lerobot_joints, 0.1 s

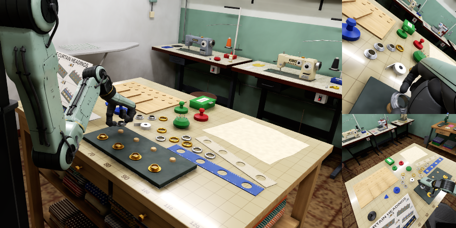R joints -94 5 116 -24 -92 35, 117 494 52, 0 0 -100, 63 78 0, 22, tips 23 28 129, 23 84 130, 8 54 75, -13 51 67. Torso joints 704. Base. Camera 540 -622 595, -18 91 -37, 97 22 7
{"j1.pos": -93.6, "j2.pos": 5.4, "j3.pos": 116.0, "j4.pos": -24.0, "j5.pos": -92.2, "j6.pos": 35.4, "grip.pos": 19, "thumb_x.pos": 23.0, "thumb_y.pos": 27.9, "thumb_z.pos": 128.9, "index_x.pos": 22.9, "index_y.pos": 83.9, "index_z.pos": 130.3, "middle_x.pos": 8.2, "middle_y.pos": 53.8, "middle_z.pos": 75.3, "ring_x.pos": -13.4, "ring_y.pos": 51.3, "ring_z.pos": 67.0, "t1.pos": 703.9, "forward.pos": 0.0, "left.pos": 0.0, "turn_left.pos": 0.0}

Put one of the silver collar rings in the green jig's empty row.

{"j1.pos": -93.7, "j2.pos": 4.0, "j3.pos": 113.5, "j4.pos": -24.0, "j5.pos": -88.6, "j6.pos": 37.1, "grip.pos": 6, "thumb_x.pos": 23.2, "thumb_y.pos": 32.0, "thumb_z.pos": 127.6, "index_x.pos": 23.5, "index_y.pos": 79.4, "index_z.pos": 128.9, "middle_x.pos": 8.2, "middle_y.pos": 53.9, "middle_z.pos": 75.2, "ring_x.pos": -13.4, "ring_y.pos": 51.4, "ring_z.pos": 66.9, "t1.pos": 703.9, "forward.pos": -0.1, "left.pos": 0.0, "turn_left.pos": 0.0}
